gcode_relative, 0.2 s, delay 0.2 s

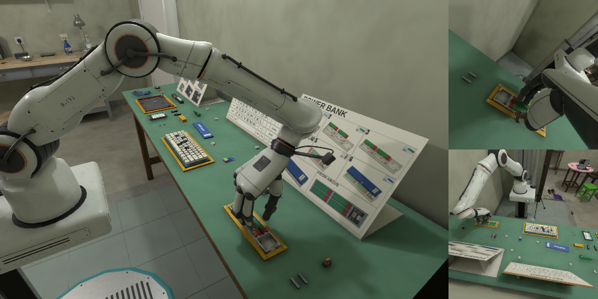R 545 -268 44, 0 -1 -100, -100 1 0, 27, tips 22 42 176, 33 91 178, 9 90 177, -14 57 94, -30 55 84. Base. Camera 235 -671 557, 40 77 -50, 88 -48 -3

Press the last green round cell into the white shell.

G91 G1 X0.6 Y-0.4 Z-1.2 A0.0 B0.0 C0.0 S28.1
M100 (middle) -0.2 0.3 1.4
